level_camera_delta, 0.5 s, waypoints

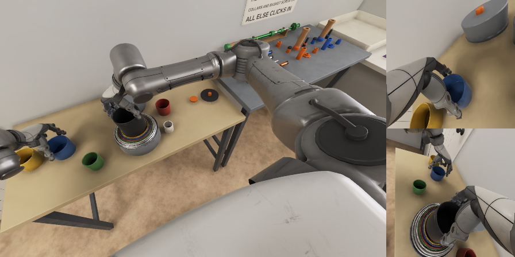R -249 458 374, 11 99 -4, -96 12 27, 91, tips 10 -4 133, 26 102 136, 7 105 135, -11 102 132. L -543 566 313, 0 100 0, 21 0 -98, 100, tips 9 6 134, 26 -110 136, 6 -110 135, -11 -43 72. Base. Camera 624, 0 82 57, 100 0 0

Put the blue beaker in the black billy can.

R510525500504500514486t497523501i498488501m500493500r500495500 L500500500500500500468t501495500i500518500m501507500r500500500 B500499500
